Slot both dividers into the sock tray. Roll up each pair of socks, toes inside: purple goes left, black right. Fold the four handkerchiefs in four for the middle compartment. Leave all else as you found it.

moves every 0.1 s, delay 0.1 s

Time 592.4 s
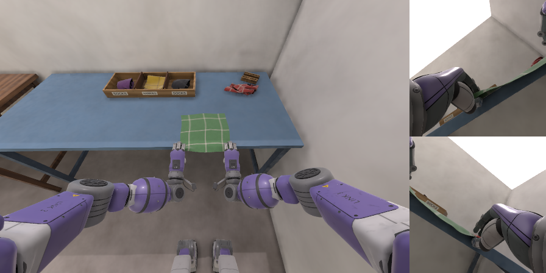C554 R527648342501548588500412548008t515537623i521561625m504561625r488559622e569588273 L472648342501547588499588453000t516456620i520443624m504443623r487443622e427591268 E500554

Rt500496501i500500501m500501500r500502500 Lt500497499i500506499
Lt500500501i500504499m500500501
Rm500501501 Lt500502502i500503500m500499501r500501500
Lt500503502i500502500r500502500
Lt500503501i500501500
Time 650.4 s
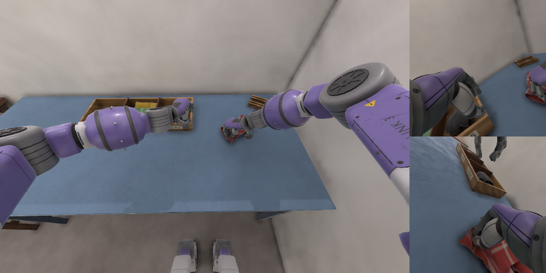C554 R532645358499600502420498560001t514539623i521555625m504555625r487550622e572540303 L483612363524591533483537409031t515476624i521430626m504430625r487430622e406559285 E500554

R496502489500486500500
R496502489500486500500
R496503491499487500500
R496502491499488500500
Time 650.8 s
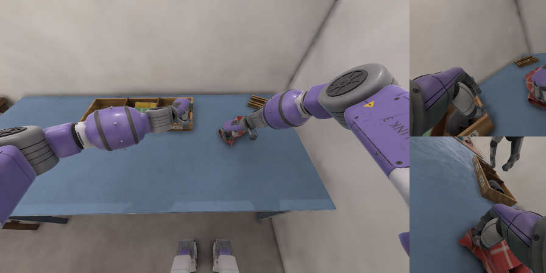C554 R530645353499600501409498541001t514539623i521555625m504555625r487550622e572541303 L483612363524591533483537409031t515476624i521430626m504430625r487430622e406559285 E500554

R497502492499490500500
R498503494500493500500
R499503497500496500500
hold
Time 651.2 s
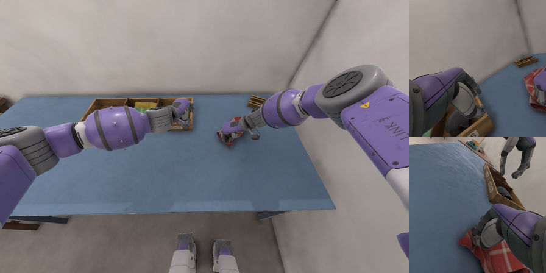C554 R529645351499600501404498529001t514539624i521555625m504555625r487550622e571541303 L483612363524591533483538409031t515476624i521430626m504430625r487430622e406559285 E500554

hold
B498500500
B492503500
B482507500
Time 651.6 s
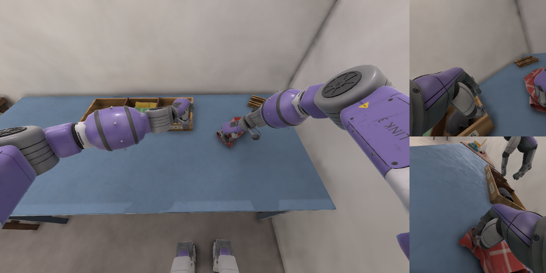C554 R529645351499600501404499528001t513539623i521555625m504555625r487550622e571541303 L483612363524591533483537409031t515476624i521430626m504430625r487430622e406559285 E500554

B471511500
R498502495 B461515501
B452518501
B446521500
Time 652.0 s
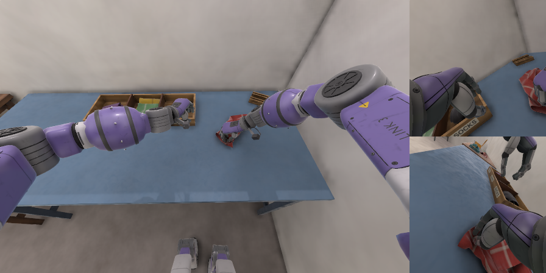C554 R528645350499600500404499528001t513539623i521555625m504555625r487550622e569541299 L483612363524591533483537409031t515476624i521430626m504430625r487430622e404559281 E500554

B442522500
B439523501
B440523501
B442522500
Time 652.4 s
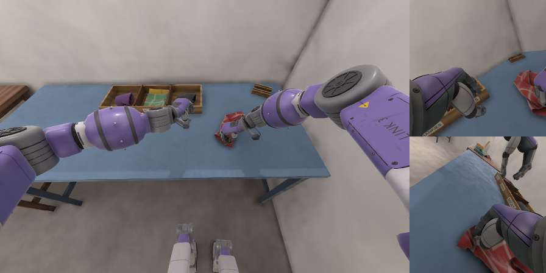C554 R529645351499600501404499528001t514539624i521555625m504555625r487550622e570541300 L483611363524591533483538409031t515476624i521430626m504430625r487430622e404559282 E500554

B444521500
B451519501
B457516501
B466513500
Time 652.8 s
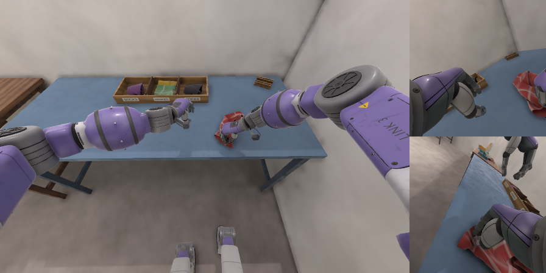C553 R529645351499600501404499528002t514539624i521555625m504555625r487550622e570541301 L483611364524591533483538409031t515476624i521430626m504430625r487430622e405559283 E500554

B476509500
B486506500
hold
hold
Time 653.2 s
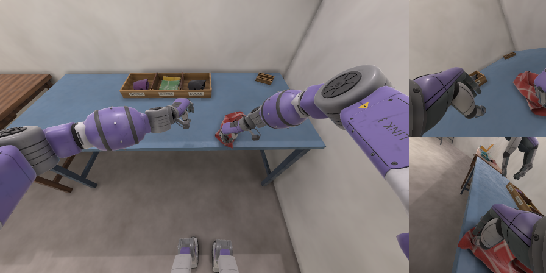C553 R529645351499600501404499528002t514538624i521555625m504555625r487550622e571541304 L483611364524591533483538409031t515476624i521430626m504430625r487430622e406559286 E500554

hold
hold
hold
hold
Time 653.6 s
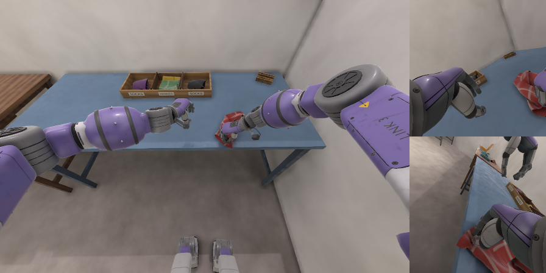C554 R528645350499600500404499528002t516539624i521555625m504555625r487550622e571541303 L483612363524591533483537409031t515476624i521430626m504430625r487430622e406559285 E500554

hold
R500500500
R500501500
Rt500497500i500502500m500503500r500505500
R500501499t500495500i500504500m500504500r500510500
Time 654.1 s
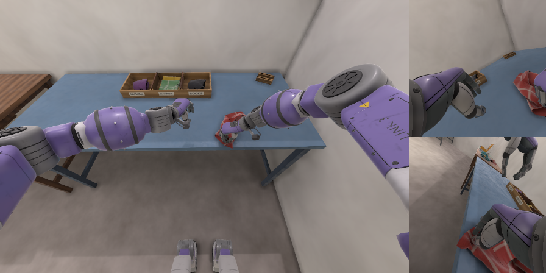C554 R528645350499600500404499528003t515538624i521556625m504556625r487551622e571541303 L483611363524591533483538409031t515476624i521430626m504430625r487430622e406559285 E500554

R500502497t499495501i500503501r500507500
R500501494500499500500t500495501r500505500
R500501492500498500500
R500502492t500496501i500502500r500501500
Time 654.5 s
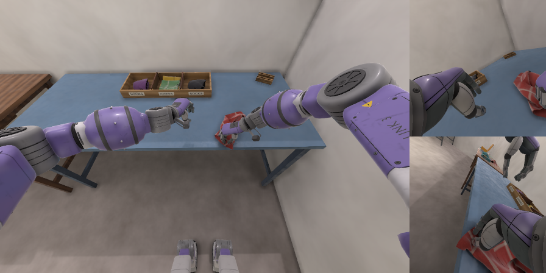C554 R528645348499600501404499527008t515535624i521557625m504559625r487560622e572540303 L483612363524591533483537409031t515476624i521430626m504430625r487430622e406559285 E500554

R499502492499499500500
R499502492i501503500
R499502494500499500500t501496502i501503501
R500502497t502496502
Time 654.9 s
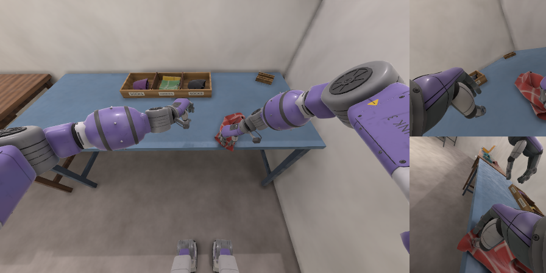C554 R528645346499600500403499525010t513534624i521559625m504559625r487560622e573539302 L483612363524591533483537409031t515476624i521430626m504430625r487430622e406559285 E500554

hold
Rt503497501i500499500
Rt504497501i499499500
R501502499t504495501i499500500m500501501r500501500
R501496499500503502500
R501489499500507503500t503496500m500501500e519496493
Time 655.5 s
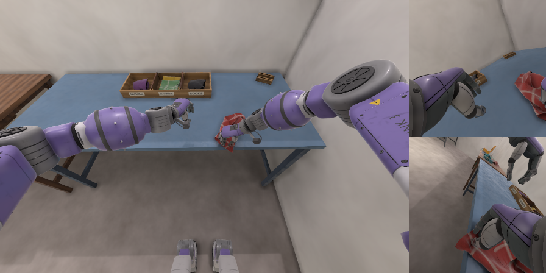C554 R528644345499600500403499526012t515533625i521560626m504560626r487560622e573539302 L483612363524591533483537409031t515476624i521430626m504430625r487430622e406559285 E500554

R501482499502511505500t500498499i500502499m500502499r500502500e527493489
R502480497503513506500t499502499i500501500m500500499r500501500
R502484495504514507500t498499499i500504500m500503500r500503500
R502491495505514507500i500503500
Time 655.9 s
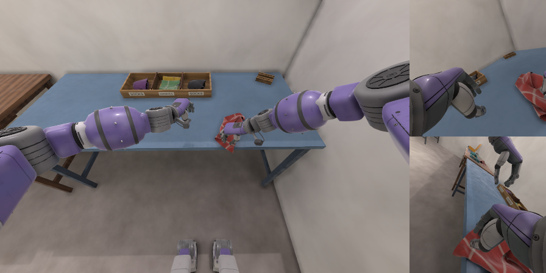C554 R528637345492600505410491542015t516531625i521561625m504561625r487562622e584536298 L483612364524591533483538409031t515476624i521430626m504430625r487430622e406559285 E500554

R503495495505515507500t499497500i500504500m500504500r500504500
R502495495505515507500i500502500r500502500
R502495494506514507500t500497500i500503500m500503500r500503500
R503495494506514506500t500499500i500501500
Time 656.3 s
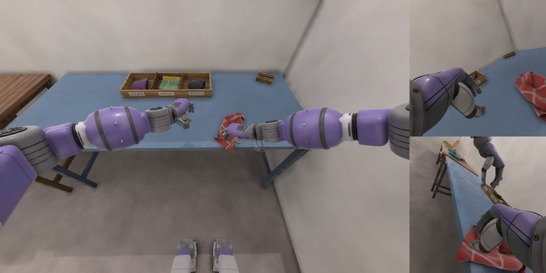C554 R529634343484597515423478560022t515528624i521565625m504565625r487566622e598544287 L483612363524591533483537409031t515476624i521430626m504430625r487430622e406559285 E500554

R503495494506514506500t500497500i500503500m500503500r500503500
R502495495506514507500t500498500i500502500m500502500
R503496495506515507500t500496500i500503500m500503500r500503500
R502496495506515507500t500498500
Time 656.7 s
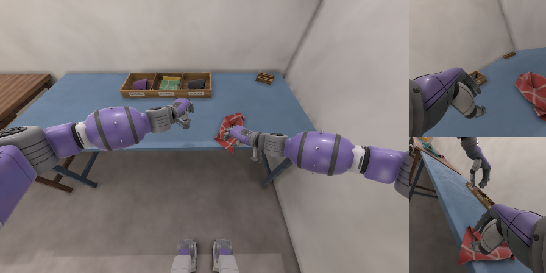C554 R530632340479593529442464573028t515525624i521568625m504569625r487569622e606562266 L483612364524591533483537409031t515476624i521430626m504430625r487430622e406559285 E500554

R501498495507514506500t500497500i500503500m500503500r500503500
R500501495508514506500i500502500
R500504495510513505500t500497500i500503500m500503500r500503500e488533468
R500507495511513503500i500501500m500501500r500501500e483533468
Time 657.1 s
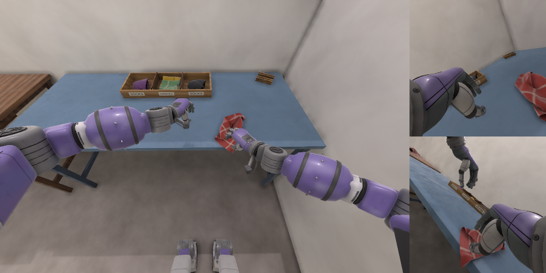C554 R531632338479587544462451578034t515522624i521572625m504572625r487572622e604576252 L483612363524591533483537409031t515476624i521430626m504430625r487430622e406559285 E500554

R500509496511513503500t500497500i500503500m500503500r500503500
R500511496511513503500i500502500m500501500r500501500
R499511496511512502500t500497500i500503500m500503500r500503500
R499511496511513502500r500501500
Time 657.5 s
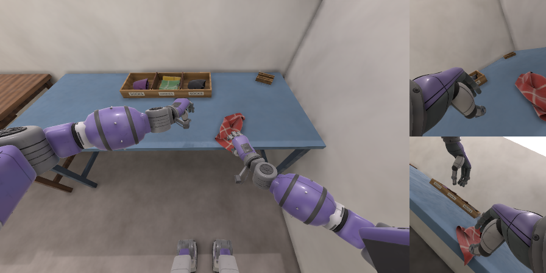C554 R531635337486578561479438575040t515519624i521574625m504574625r487575622e592590237 L483612363524591533483537409031t515476624i521430626m504430625r487430622e406559285 E500554

R500511496511513503500t500497500i500503500m500503500r500503500
R500511496512513502500t500498500i500501500m500501500r500502500
R499511496512512502500t501497500i500503500m500503500r500503500
R499512497512511502500t501499500i500501500m500501500
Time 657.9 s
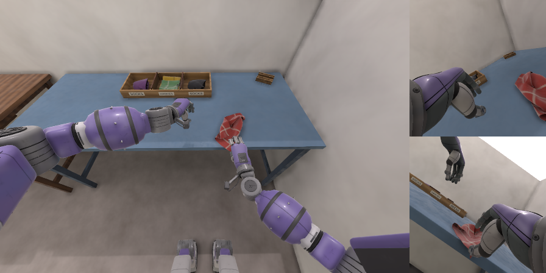C554 R532640336496566575496425566045t515517624i521577625m504577625r487578622e579598230 L483612363524591533483537409031t515476624i521430626m504430625r487430622e406559285 E500554

R499517498513508502500t500497500i500503500m500503500r500503500
R499523500515503501500t500498500i500501500m500501500r500501500
R499524504517501500500t500497500i500502500m500502500r500502500
R499522508516500500500t500501500i500499500m500499500r500499500
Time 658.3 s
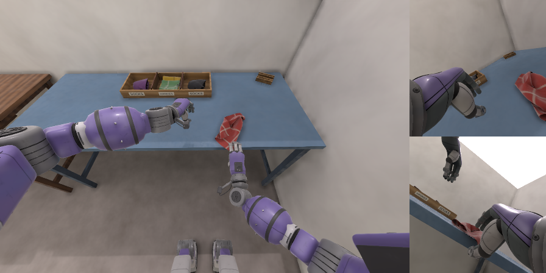C554 R532648337501548588502412547050t515514624i521579625m504579625r487580622e569602237 L483612363524591533483537409031t515476624i521430626m504430625r487430622e406559285 E500554

R499515511512499500500t500501500
R501507512507500499500t500502500
R501504508t500503500i500499500r500497500
R501502503500500500500t500508500i500496500m500498500r500495500
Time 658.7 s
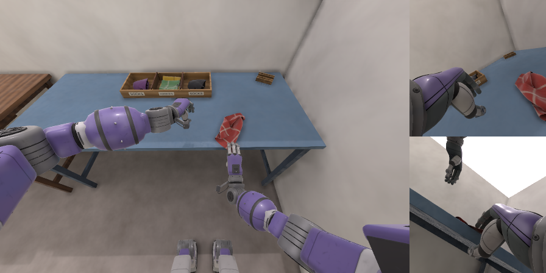C554 R531651341501535594501406535047t515516624i521578625m504578625r487578622e558602248 L483612363524591533483537409031t515476624i521430626m504430625r487430622e406559285 E500554

R501502500t500503500m500496500r500496500
R501502500t500503500i500498500m500498500r500495500
Rt501509498i500494499m500496499r500495500
Rt500501500i500499500m500499500r500499500
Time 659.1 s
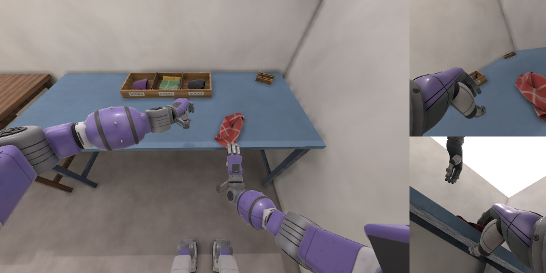C554 R531652341500536593501407536037t515522624i521574625m504575625r487572622e558602249 L483612363524591533483537409031t515476624i521430626m504430625r487430622e406559285 E500554

Rt500506499i500496499m500497499r500497500
Rt499497501i500501500m500501500r500501500
R500501500i500500501m500499501
Rm500499501r500502500
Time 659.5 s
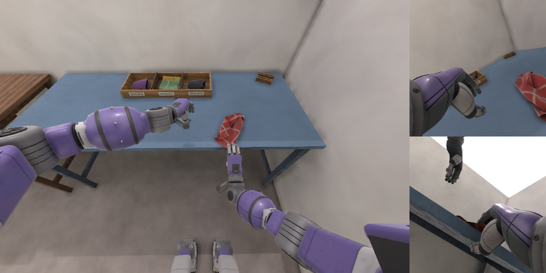C554 R532652341500536593501407536035t515523624i521573625m504574625r487572622e558602249 L483612363524591533483537409031t515476624i521430626m504430625r487430622e406559285 E500554

Rt500498500i500499500
hold
hold
Rm500498499
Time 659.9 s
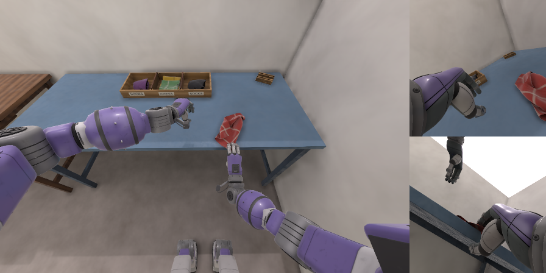C554 R531652341500536593501407536037t515521624i521573625m504574626r487573622e558602249 L483612363524591533483537409031t515476624i521430626m504430625r487430622e406559285 E500554

hold
hold
Ri501498500m500497500
Rt500501500r500498500
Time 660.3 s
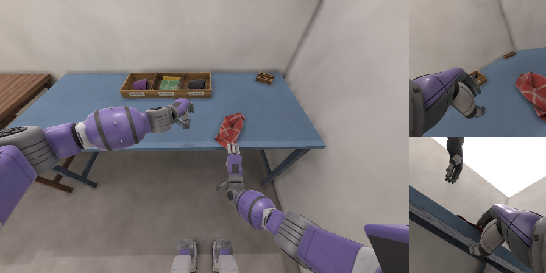C554 R531652341500536593501407536037t515521624i521573625m504573625r487573622e558602249 L483612363524591533483537409031t515476624i521430626m504430625r487430622e406559285 E500554

R500499500498501500500t500502500i500498500m500499500r500495500
R500497500495501500500t501508499i499495499m500498499r500494500
R501496501494500499500t500503500i499496500m500495500r500498500
R501496500494500499500t500503500i500497500m500498500r500496499
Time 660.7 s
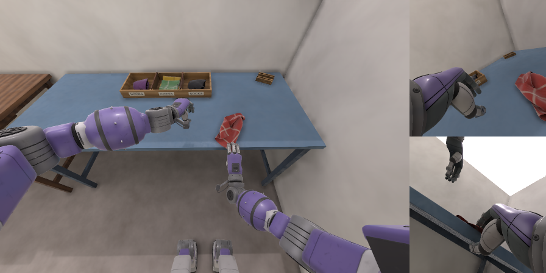C554 R532651341501541591500409541029t516526624i521570625m504571625r487569622e562602246 L483612363524591533483537409031t515476624i521430626m504430625r487430622e406559285 E500554

R500495500495500500500t499498501i500499500r500498499
R500494500496500500500t500503501i500495500m500495500r500497500
R500495500497500500500t500503500
R500496499498500500500t500505500i500495500m500495500r500497500
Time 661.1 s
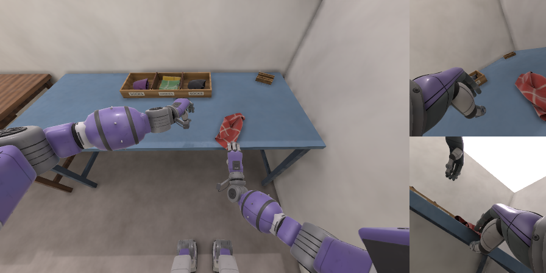C554 R532649341501547588500412547023t515528625i521565626m504566625r487566622e566602242 L483612363524591533483537409031t515476624i521430626m504430625r487430622e406559285 E500554

R499496499t500504499i500498499m500499499r500495500
R500497499t500509498i500496499m500498499r500495500
R500498498t500503500i500497500m500496500r500497500
R500497498t500502499i500499500m500499500r500498500
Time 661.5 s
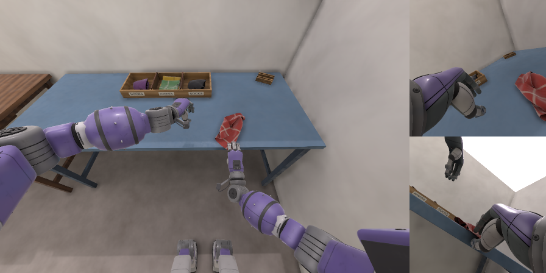C554 R531648341501548588500412548012t515535623i521561625m504563625r487561622e567602240 L483612363524591533483537409031t515476624i521430626m504430625r487430622e406559285 E500554

R500497499t500497501i500501501
R500498499499500500500t500502500i500496500m500496500r500497500
R500498499t500502501m500496501
R500498499499500500500t500503501i500495500m500496501r500496500
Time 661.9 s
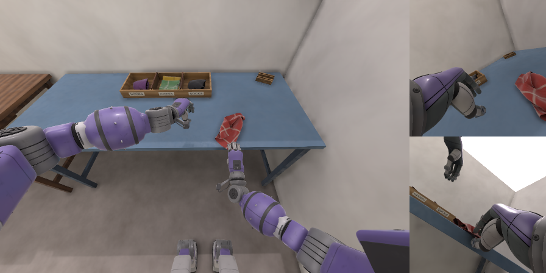C554 R532647340501549587501413549009t515535624i521558625m504560625r487558622e568601239 L483612363524591533483537409031t515476624i521430626m504430625r487430622e406559285 E500554

R500498499499500500500t500503500i500496500m500495500r500495500
R500498498t500505500i500495500m500494500r500495500
R500499499499500500500t500505500i500495500m500494500r500494500
Rt500504500i500495500m500494500r500494500
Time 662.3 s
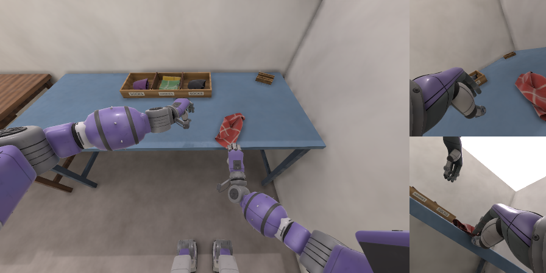C554 R531646340501550587501413550000t515539625i521553626m504554626r487552622e569601238 L483612363524591533483537409031t515476624i521430626m504430625r487430622e406559285 E500554

Rt500506500i500494499m500494499
Rt500508499i500494498m500494499r501497500
Rt500507498m500497498
Rt501515495i499491497m501495498
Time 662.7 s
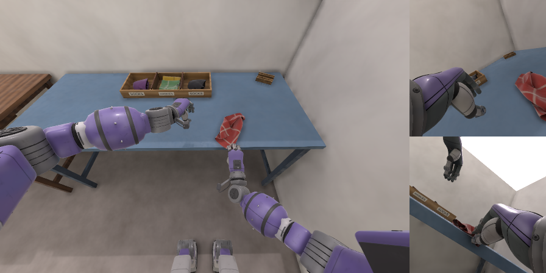C554 R531646340501550587500413550000t515538626i521552626m504551627r488547622e569601238 L483612363524591533483537409031t515476624i521430626m504430625r487430622e406559285 E500554

Rt501522491i498486495m501493496
Rt502525490i498485494m501492496
Ri499485494
hold
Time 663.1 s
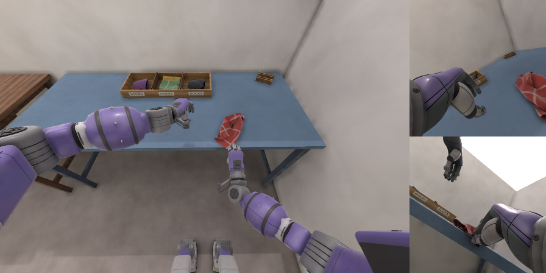C554 R531646340501550587500413550000t515538626i520551626m504551626r488547622e569601238 L483612363524591533483537409031t515476624i521430626m504430625r487430622e406559285 E500554

hold
Ri494490495m500493496
Ri494491496
hold
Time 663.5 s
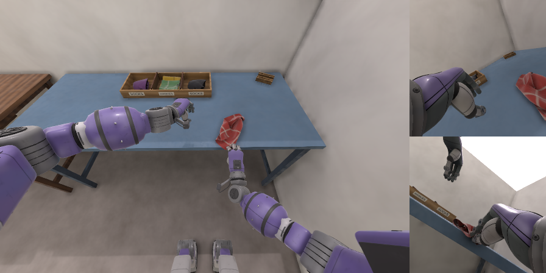C554 R531646340501550587500413550000t514541625i524548625m504549625r488547622e569601238 L483612363524591533483537409031t515476624i521430626m504430625r487430622e406559285 E500554

Ri497488495
R500499500
R500492502498500500500i496488495
R501483504495500501500
R501472506493500501500
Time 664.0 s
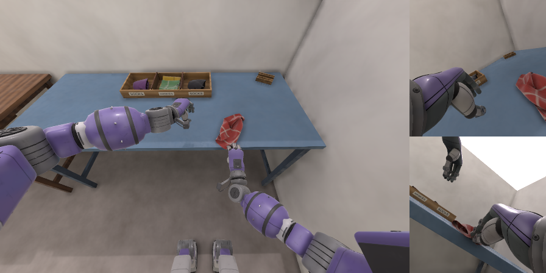C554 R532644340501552585501415552000t514541625i523548625m504549625r488547622e570601237 L483612363524591533483537409031t515476624i521430626m504430625r487430622e406559285 E500554

R500464507492499500500
R500461508491498500500
R500461509491498501500
R501460510492497501500
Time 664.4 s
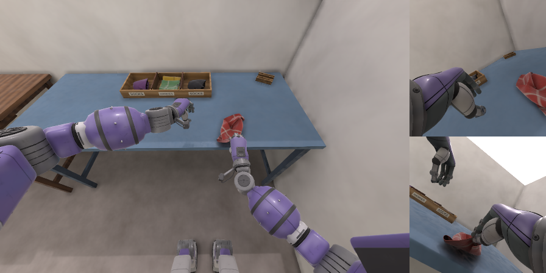C554 R532627344499564577501423564000t513541625i522549625m504549625r488547622e575600231 L483612363524591533483537409031t515476624i521430626m504430625r487430622e406559285 E500554

R501460511492496501500e521491515
R501463510492496501500e528486526
R500464510491496501500
R500462510491496501500
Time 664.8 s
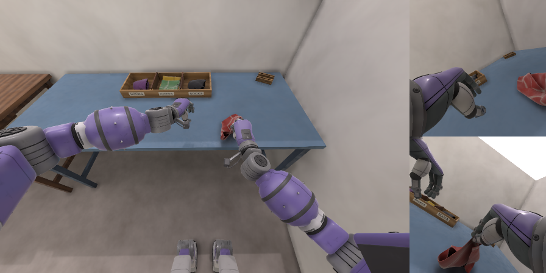C554 R532610348494573568498432573000t513542625i522549625m504550626r488547622e585594240 L483612363524591533483537409031t515476624i521430626m504430625r487430622e406559285 E500554

R500462510491496502500
R500463509491497502500
R501462509493497501500
R501463507495497501500e514478527
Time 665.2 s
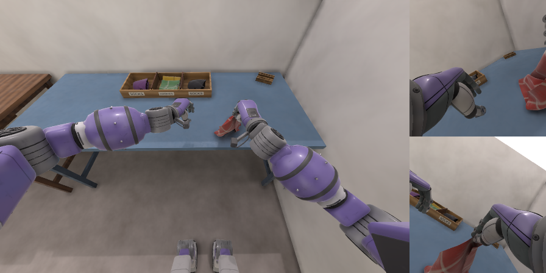C554 R532594351489580559495441580000t513542625i522549625m504550626r488547622e593586253 L483611363524591533483537409031t515476624i521430626m504430625r487430622e406559285 E500554

R501461507496497501500
R500463507496497501500
R500461507496497501500
R501463506496498501500
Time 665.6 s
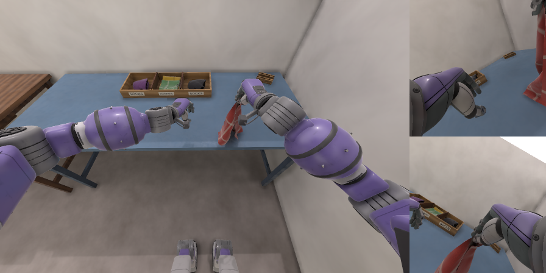C554 R532577354485584553492446584000t513542625i522549625m504550626r488547622e597577264 L483611363524591533483537409031t515476624i521430626m504430625r487430622e406559285 E500554

R501461507497498502500
R500461507497497502500
R500462507497497501500
R501464506497498501500e500477521
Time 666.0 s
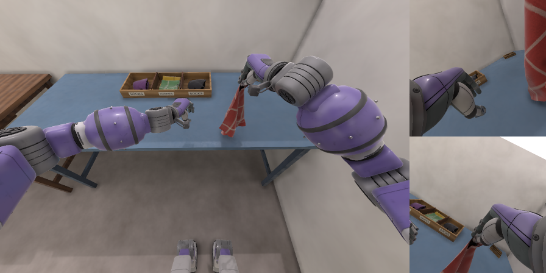C554 R532562356482585549490449585000t513542625i522549625m504550626r488547622e597571271 L483611363524591533483537409031t515476624i521430626m504430625r487430622e406559285 E500554

R501467506497498501500
R501474505497498501500
R500481503
R500490501
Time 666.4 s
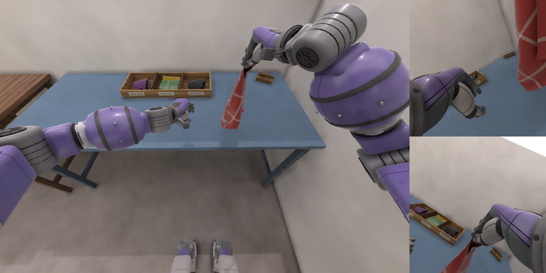C554 R532549358480587544488453587000t513542625i522549625m504550626r488547622e596561280 L483611363524591533483537409031t515476624i521430626m504430625r487430622e406559285 E500554

hold
hold
hold
hold
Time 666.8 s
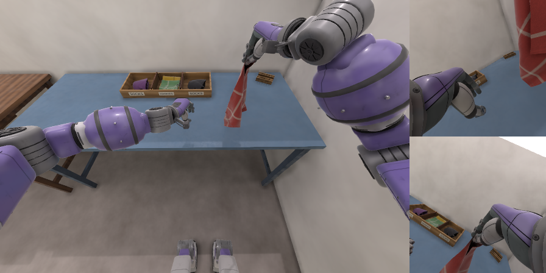C554 R532548359480587544488453587000t513542625i522549625m504550626r488547622e596561280 L483611363524591533483537409031t515476624i521430626m504430625r487430622e406559285 E500554

hold
hold
hold
hold
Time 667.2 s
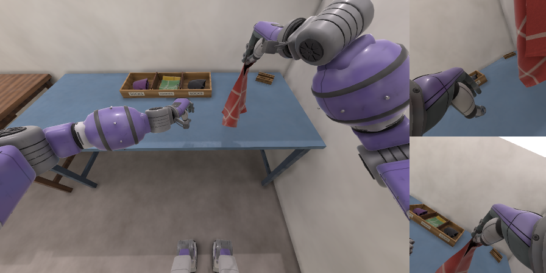C554 R532548359480587545488453587000t513542625i522549625m504550626r488547622e596561280 L483611363524591533483537409031t515476624i521430626m504430625r487430622e406559285 E500554

hold
hold
hold
hold
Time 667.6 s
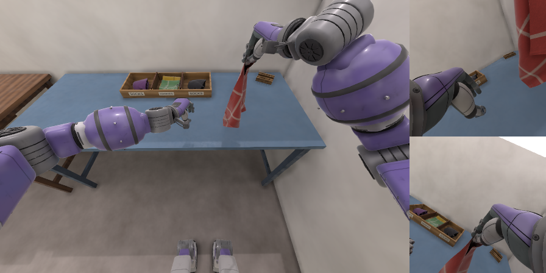C554 R532548359480587545488453587000t513542625i522549625m504550626r488547622e596561280 L483611363524591533483537409031t515476624i521430626m504430625r487430622e406559285 E500554

hold
hold
hold
hold
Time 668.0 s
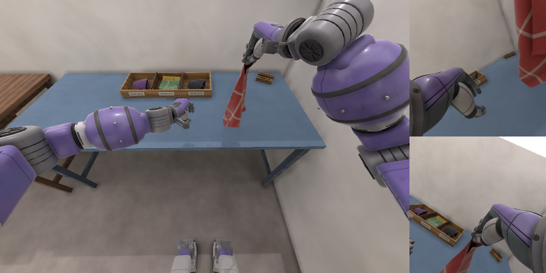C554 R532548359480587545488453587000t513542625i522549625m504550626r488547622e596561280 L483611363524591533483537409031t515476624i521430626m504430625r487430622e406559285 E500554

hold
hold
hold
hold
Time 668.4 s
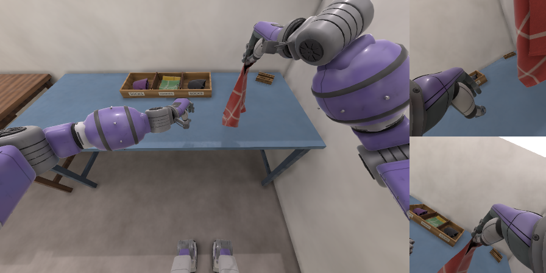C554 R532548359480587545488453587000t513542625i522549625m504550626r488547622e596561280 L483611363524591533483537409031t515476624i521430626m504430625r487430622e406559285 E500554

hold
hold
hold
hold
